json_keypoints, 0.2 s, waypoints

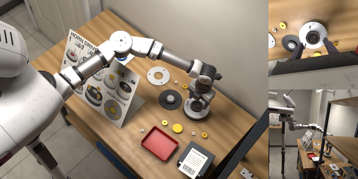R 773 -343 897, 1 1 -100, 4 -100 0, 70. Base. Camera 62 -655 2195, 36 37 -85, 70 -72 -1
{"arm": {"points": [771.7, -343.6, 1017.5, 771.3, -298.0, 897.7, 774.6, -387.9, 897.3]}, "base": [0.0, 0.0, 0.000]}

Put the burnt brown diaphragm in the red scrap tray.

{"arm": {"points": [771.6, -342.7, 994.5, 771.3, -297.3, 874.7, 774.6, -387.2, 874.4]}}
